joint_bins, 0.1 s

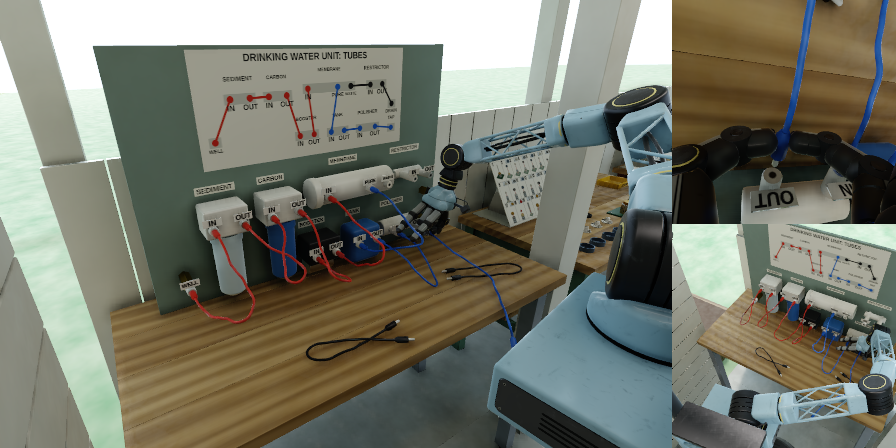R joints 73 74 67 87 -58 58 -87, 722 -371 79, 16 22 -96, 0 97 22, 9, tips 0 -18 157, 30 125 156, 0 14 159, -30 126 156. Torso joints 534. Base. Camera 8 627 636, 71 -58 -39, -64 -76 -3

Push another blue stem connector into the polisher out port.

127 128 128 127 127 128 125 0 128 128 128 128 128 128 128 128 128 128 128 128 128 128 128 128
